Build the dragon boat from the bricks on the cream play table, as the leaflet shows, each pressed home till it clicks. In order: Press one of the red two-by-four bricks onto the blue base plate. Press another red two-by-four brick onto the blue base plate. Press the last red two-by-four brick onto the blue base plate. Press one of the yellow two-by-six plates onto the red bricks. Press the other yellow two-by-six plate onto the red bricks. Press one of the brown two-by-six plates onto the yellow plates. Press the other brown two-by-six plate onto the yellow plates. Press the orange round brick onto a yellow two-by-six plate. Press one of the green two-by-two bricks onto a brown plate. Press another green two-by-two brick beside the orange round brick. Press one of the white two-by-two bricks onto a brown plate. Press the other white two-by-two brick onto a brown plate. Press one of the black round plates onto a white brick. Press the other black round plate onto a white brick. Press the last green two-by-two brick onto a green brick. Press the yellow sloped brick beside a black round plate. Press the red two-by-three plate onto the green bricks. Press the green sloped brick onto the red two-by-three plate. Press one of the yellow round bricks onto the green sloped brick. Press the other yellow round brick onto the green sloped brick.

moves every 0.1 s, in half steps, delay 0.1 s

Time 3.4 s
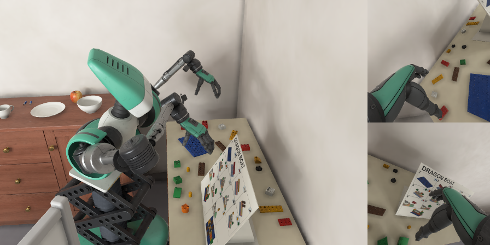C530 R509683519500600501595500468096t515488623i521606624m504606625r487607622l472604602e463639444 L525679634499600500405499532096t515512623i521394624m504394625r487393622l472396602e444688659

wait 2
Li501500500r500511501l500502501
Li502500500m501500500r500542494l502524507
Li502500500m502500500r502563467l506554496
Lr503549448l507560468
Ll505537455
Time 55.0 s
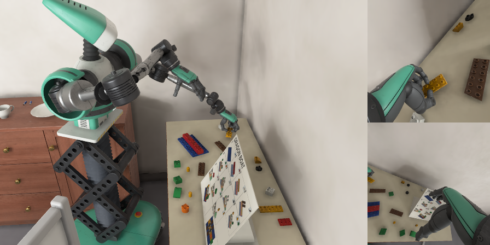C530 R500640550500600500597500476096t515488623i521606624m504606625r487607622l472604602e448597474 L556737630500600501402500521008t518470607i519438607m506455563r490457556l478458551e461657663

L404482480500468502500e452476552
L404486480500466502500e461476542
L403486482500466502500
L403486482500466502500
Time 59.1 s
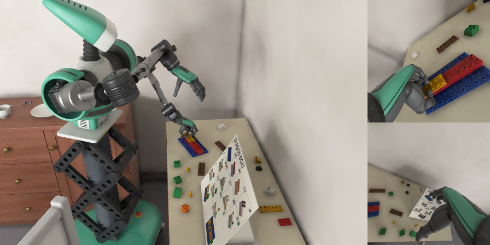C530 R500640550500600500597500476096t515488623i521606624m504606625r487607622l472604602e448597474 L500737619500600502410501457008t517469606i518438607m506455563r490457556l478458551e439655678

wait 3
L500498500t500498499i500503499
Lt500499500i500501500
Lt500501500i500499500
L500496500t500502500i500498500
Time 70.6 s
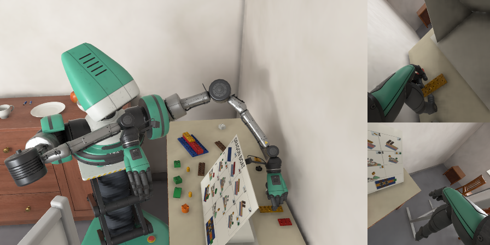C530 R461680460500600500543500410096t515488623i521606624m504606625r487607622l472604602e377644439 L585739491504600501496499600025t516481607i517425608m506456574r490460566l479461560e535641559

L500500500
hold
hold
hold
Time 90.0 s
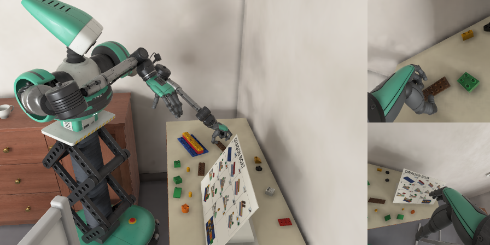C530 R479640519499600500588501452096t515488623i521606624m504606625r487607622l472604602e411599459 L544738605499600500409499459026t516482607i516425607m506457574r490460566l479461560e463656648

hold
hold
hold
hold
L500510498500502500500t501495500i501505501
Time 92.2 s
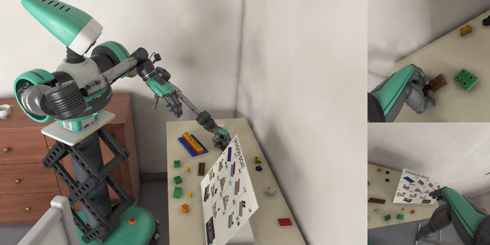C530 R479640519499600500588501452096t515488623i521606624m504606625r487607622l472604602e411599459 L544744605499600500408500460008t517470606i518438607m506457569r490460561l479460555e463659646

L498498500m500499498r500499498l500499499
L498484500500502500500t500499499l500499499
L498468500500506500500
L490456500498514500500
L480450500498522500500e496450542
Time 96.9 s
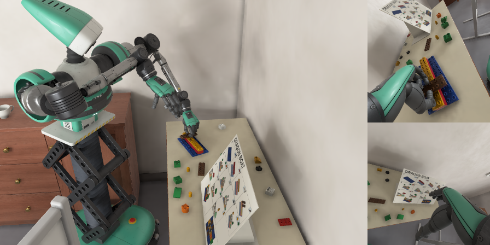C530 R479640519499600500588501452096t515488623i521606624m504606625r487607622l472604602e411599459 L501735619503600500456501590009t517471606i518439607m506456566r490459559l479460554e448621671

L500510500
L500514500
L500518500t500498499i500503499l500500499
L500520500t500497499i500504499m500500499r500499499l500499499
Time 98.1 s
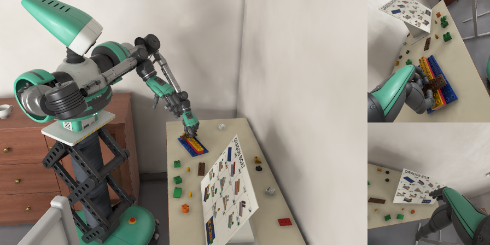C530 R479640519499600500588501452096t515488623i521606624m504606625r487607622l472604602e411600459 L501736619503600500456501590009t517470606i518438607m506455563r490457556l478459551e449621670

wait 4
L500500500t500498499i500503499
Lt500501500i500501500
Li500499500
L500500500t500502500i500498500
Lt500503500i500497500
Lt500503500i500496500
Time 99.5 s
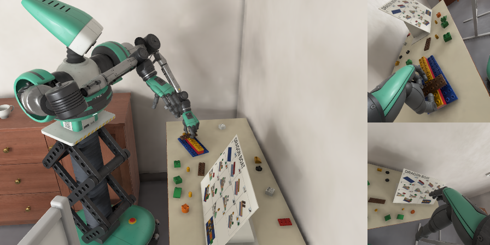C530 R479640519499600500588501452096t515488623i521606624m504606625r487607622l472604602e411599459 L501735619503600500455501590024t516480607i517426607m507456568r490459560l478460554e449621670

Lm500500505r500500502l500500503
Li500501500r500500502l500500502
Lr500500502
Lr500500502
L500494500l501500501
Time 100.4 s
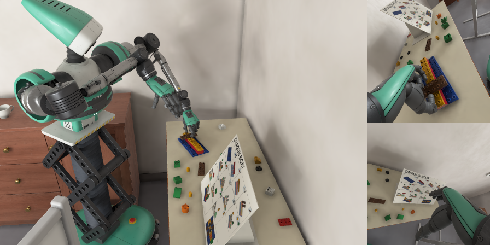C530 R479640519499600500588501452096t515488623i521606624m504606625r487607622l472604602e411599459 L501733619503600500455501590025t517481606i516425607m506457574r490459565l479461559e448620671

L500488500
L500494498
hold
hold
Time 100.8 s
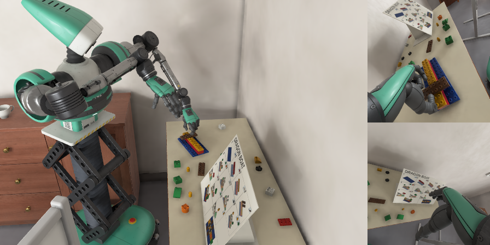C530 R479640519499600500588501452096t515488623i521606624m504606625r487607622l472604602e411599459 L501730619503600500455501590025t517481606i516425607m506457574r490460566l479461559e447618671

hold
L486500492500496500500
L470502482500492500500
L452504472502484502500
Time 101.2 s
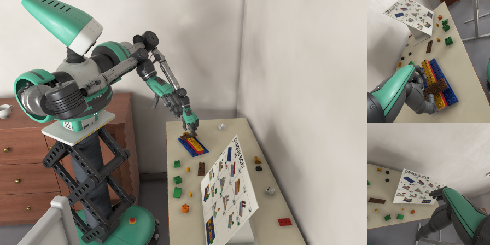C530 R479640519499600500588501452096t515488623i521606624m504606625r487607622l472604602e411599459 L499730617503600500454501589025t517481606i516425607m506457574r490460566l479461559e447617671

L440504461500476502500
L440504449500474500500
L443504445500472500500
L451508432500470500500
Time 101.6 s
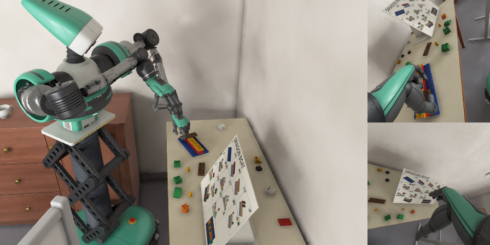C530 R479640519499600500588501452096t515488623i521606624m504606625r487607622l472604602e411599459 L487731608502600501439500579025t517481606i516425607m506457574r490460566l479461559e448614671

L471508416500468500500
L495508410500464500500
L525508410500464500500
L551506414500464500500
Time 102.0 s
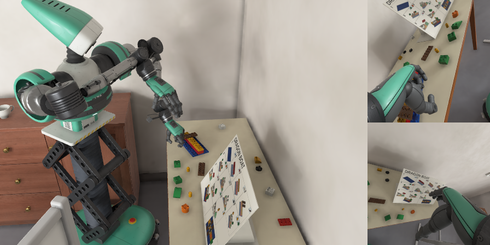C530 R479640519500600500588500452096t515488623i521606624m504606625r487607622l472604602e411599459 L484733588501600501418500558025t517481606i516425607m506457574r490460566l479461559e454630667

L565504421500464500500
L571504427500464500500
L573504429500464500500
L573504431498466498500
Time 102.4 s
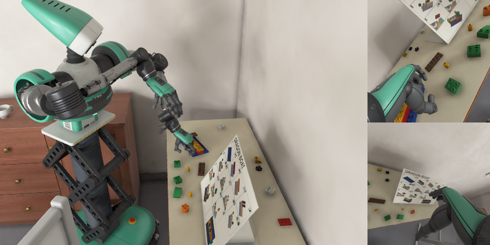C530 R479640519499600500588500452096t515488623i521606624m504606625r487607622l472604602e411599459 L497735573499600501407499537025t517481606i516425607m506457574r490460566l479461559e459644659

L569504433498466498500e527562426
L561506441500470498500e525550426
L552508450500478498500
L536512466500486498500
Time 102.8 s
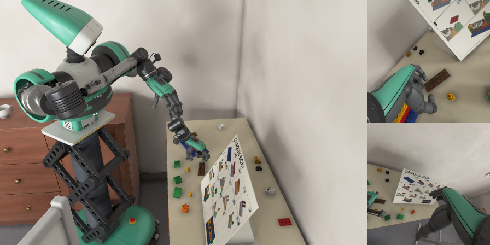C530 R479640519499600500588500452096t515488623i521606624m504606625r487607622l472604602e411599459 L511736560499600500401499514025t517481606i516425607m506457574r490460566l479461559e464658644

L520514484500492498500
L508514496
hold
hold
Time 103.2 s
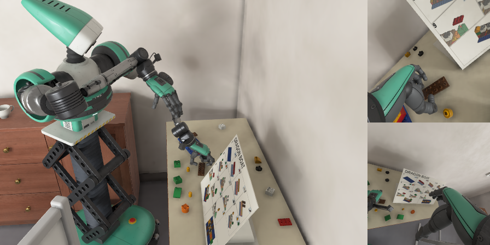C530 R479640519499600500588501452096t515488623i521606624m504606625r487607622l472604602e411599459 L515739556499600500400499509025t517481606i516425607m506457574r490460566l479461559e466663637

hold
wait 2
L500508498500502500500t500496500i500505500
L500518498
L498520498t500496500i500505500
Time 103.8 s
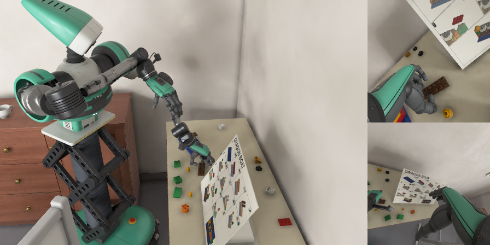C530 R479640519499600500588501452096t515488623i521606624m504606625r487607622l472604602e411599459 L515740556499600500400499509024t517480606i516427607m506457574r490460566l479461559e466663637

L500516500i500505500
L500508500i500505500
Lt501497500i501505500
Lt501497500i501505500
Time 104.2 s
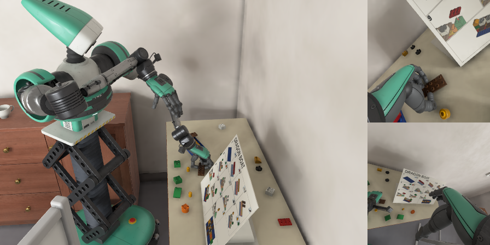C530 R479640519499600500588501452096t515488623i521606624m504606625r487607622l472604602e411599459 L515743556499600500400499510016t517476606i517434607m506457574r490460566l479461559e465665635

Lt501496500i501505500
Lt500496500i500505500
Lt500499499i500502499
Lt500496498i500504498m500500498r500500498l500500498
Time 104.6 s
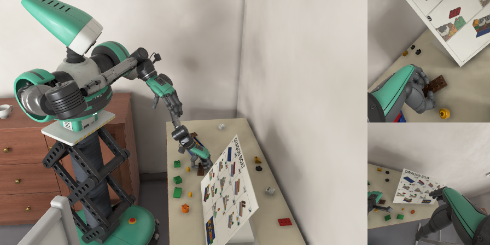C530 R479640519499600500588501452096t515488623i521606624m504606625r487607622l472604602e411599459 L515743556499600500400499510009t518472607i518439608m507457574r490460566l479461559e465665636

Lm500500497r500500497
Lt500497499i500502499m500500497r500500497l501500497
Li501503499m500500497r500500497
Lt500499499m500500497r500500497l500500498
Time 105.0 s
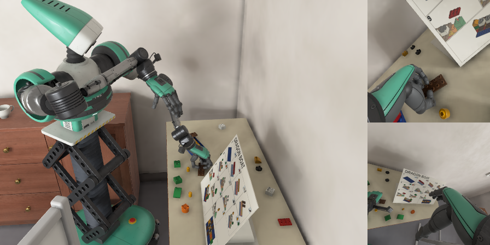C530 R479640519499600500588501452096t515488623i521606624m504606625r487607622l472604602e411599459 L515743556499600500400499510008t517471607i518439608m507457571r490460563l479461557e465665636

Lm500500497r500499498l500499498
Lm500499498r500499498
hold
L500498500
L500484500500502500500
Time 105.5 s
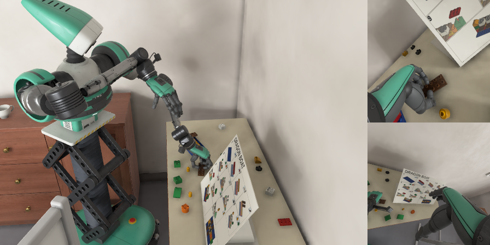C530 R479640519499600500588501452096t515488623i521606624m504606625r487607622l472604602e411599459 L515743556499600500400499510008t518471607i518439608m507456567r490459560l479460554e465665636

L500466502500506500500
L498454512500514500500t500498499i500504498m500500499r500499499l500500499
L496450522500524500500m500500498
L494452538500532500500i501505498r500499498l500499499
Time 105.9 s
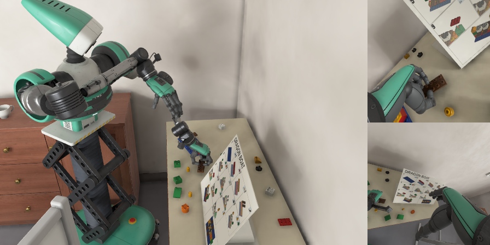C530 R479640519499600500588501452096t515488623i521606624m504606625r487607622l472604602e411599459 L515737557499600500401499515008t518471607i518439608m507456567r490459559l479460554e466661639

L490460554500536502500t500497498m500500498l500499499
L489470564500538502500i501506497r499499498l500499498
L489478566498538500500t500496497m500499498
L487486568498536500500i501507497
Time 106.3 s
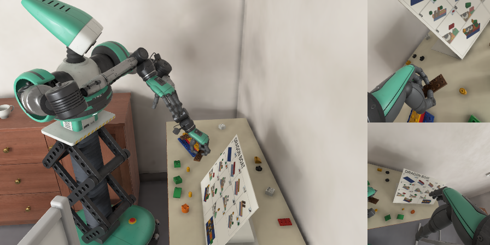C530 R479640519499600500588501452096t515488623i521606624m504606625r487607622l472604602e411599459 L513728568500600501408499540008t518470607i518439608m507456565r490458558l478459552e463648653

L487494572500536502500r500499499
L487498572500538502500
L489500570500536502500
L491502566500534502500
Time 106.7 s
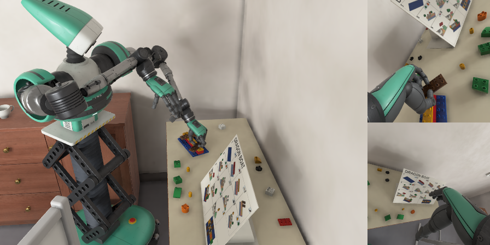C530 R479640519499600500588501452096t515488623i521606624m504606625r487607622l472604602e411599459 L510726585500600500426499567008t518470607i518438608m507455563r490457556l478458551e457631665

L491500560500532500500
L493502554500528500500
L492504550500524500500t499498498i501506497m500500499
L492504546500524500500i501505497
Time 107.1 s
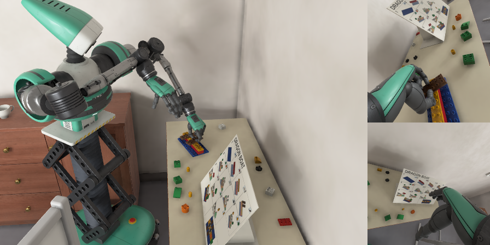C530 R479640519499600500588501452096t515488623i521606624m504606625r487607622l472604602e411599459 L508727597499600500443499582008t518470607i518438608m507455563r490457556l478458551e453624668

L492508544500524500500t499500499i501504498m500501501r500501501
L492514544500522500500m500501503l501501501
L494516534500516500500r500501502l501501502
L498520516m500500502
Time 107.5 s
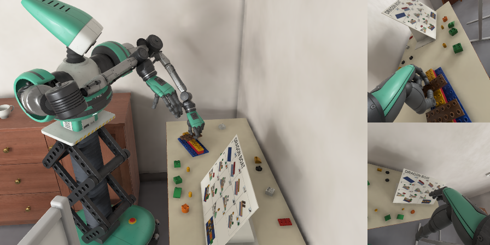C530 R479640519499600500588501452096t515488623i521606624m504606625r487607622l472604602e411599459 L506729606500600500455500590008t518471607i518439608m507456564r490458557l478459552e452622668

L498518504500502502500
hold
hold
hold
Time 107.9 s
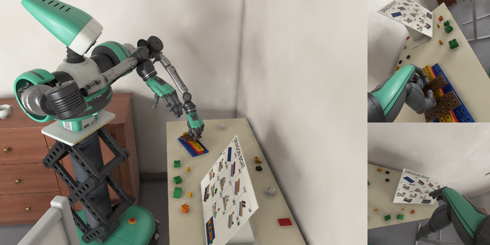C530 R479640519499600500588501452096t515488623i521606624m504606625r487607622l472604602e411599459 L506732608499600500458500591009t518471607i518439608m507456566r490458559l479459553e453624668

hold
L498506498498502500500
L498512496496502500500
L500512496
L500510500
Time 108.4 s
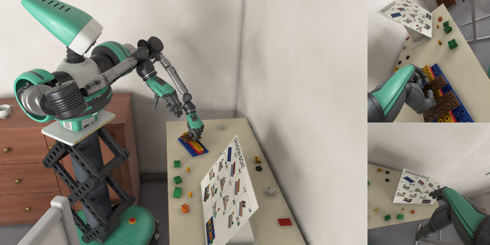C530 R479640519499600500588501452096t515488623i521606624m504606625r487607622l472604602e411599459 L506733608499600498459501591009t518471607i518439608m507456566r490458559l479459553e453625668

hold
L498502500
Lt499499499m500500501r500500501l500500501
Li501504498
Lt499498499
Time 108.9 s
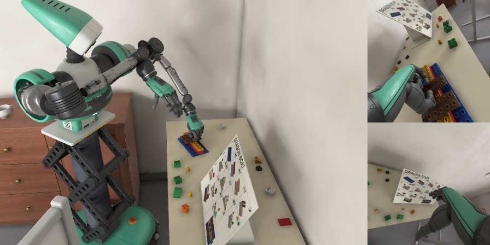C530 R479640519499600500588501452096t515488623i521606624m504606625r487607622l472604602e411599459 L506734607499600498459501591009t518471607i518439608m507456567r490458559l478459554e454625667

Li501505497m500500499r500500499l500500499
Lt499497498i501506497m500500497r500500498l500499498
Lt499496498r500499497
Li501507497l500499498
L500506500m500499499
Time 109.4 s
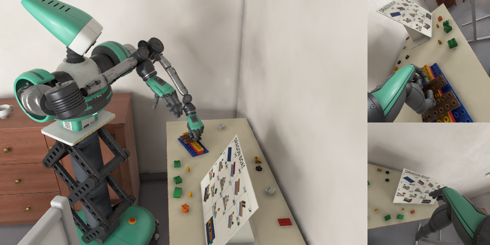C530 R479640519499600500588501452096t515488623i521606624m504606625r487607622l472604602e411599459 L506734608499600498459501591008t518470607i518439608m507456564r490457557l478458552e454625667

L500512500i501507496m500499499
L500516500r500500499
L500520500
L500520500
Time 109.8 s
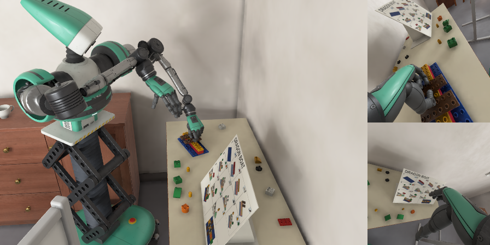C530 R479640519500600500588500452096t515488623i521606624m504606625r487607622l472604602e411599459 L506736608499600498459501591009t517470606i518438607m507455563r490457556l478458551e454626667

L500522500t500496498i501507498
L500522500
hold
L500516498
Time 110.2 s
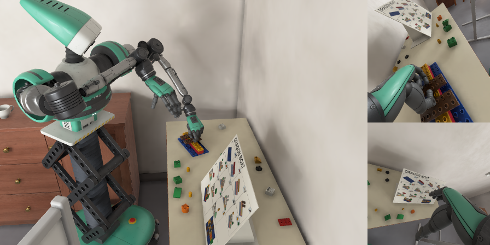C530 R478640519500600500588500452096t515488623i521606624m504606625r487607622l472604602e411599459 L506736608500600498459501591009t518470606i518438607m507455563r490457556l478458551e454627667

L500510498
L500504498
L500500498
L500500498
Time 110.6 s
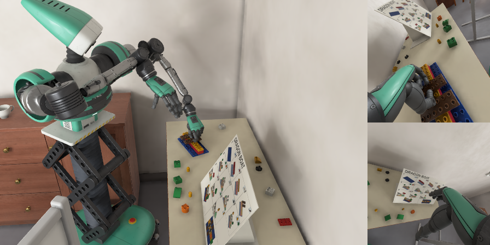C530 R479640519499600500588501452096t515488623i521606624m504606625r487607622l472604602e411599459 L506735608499600498459501591008t517470606i518438607m507455563r490457556l478458551e454626667

hold
hold
L500500500
hold
Li501506497
